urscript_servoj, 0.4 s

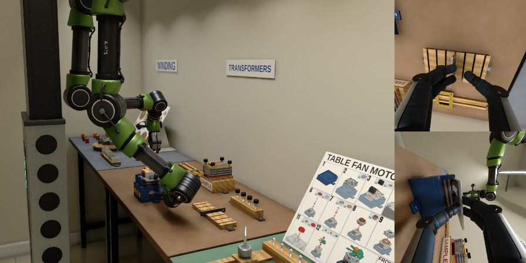R joints 28 -11 62 48 -89 -138, 263 -90 916, -3 99 13, -1 -13 99, 0, tips 0 -7 144, 12 8 146, -12 7 147. L joints 3 -13 105 -33 -90 -93, 375 279 943, -1 -12 -99, 0 99 -12, 13, tips 0 16 145, 12 -15 146, -12 -15 146. Torso joints 833. Base. Camera -216 -1375 1340, 44 88 -17, 90 -44 2
servoj([0.4881, -0.1844, 1.0831, 0.8302, -1.5558, -2.4049]) # right
rq_move(255) # right
set_thumb([0.000, -0.007, 0.144]) # right
set_index([0.012, 0.008, 0.146]) # right
set_middle([-0.012, 0.007, 0.147]) # right
servoj([0.0443, -0.2245, 1.8251, -0.5818, -1.5774, -1.6286]) # left
rq_move(228) # left
set_thumb([0.000, 0.016, 0.145]) # left
set_index([0.012, -0.015, 0.146]) # left
set_middle([-0.012, -0.015, 0.146]) # left
set_torso([0.833])
set_base([0.000, 0.000, 0.0000])

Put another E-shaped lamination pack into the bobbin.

servoj([0.4102, -0.1990, 1.0839, 0.8788, -1.5005, -2.3744]) # right
set_thumb([0.000, 0.018, 0.129]) # right
set_index([0.012, -0.019, 0.130]) # right
set_middle([-0.012, -0.021, 0.129]) # right
servoj([-0.1222, -0.1381, 1.6565, -0.6895, -1.6076, -1.4425]) # left
set_thumb([0.000, 0.015, 0.145]) # left
set_middle([-0.012, -0.014, 0.146]) # left
set_base([0.000, 0.000, -0.0002])
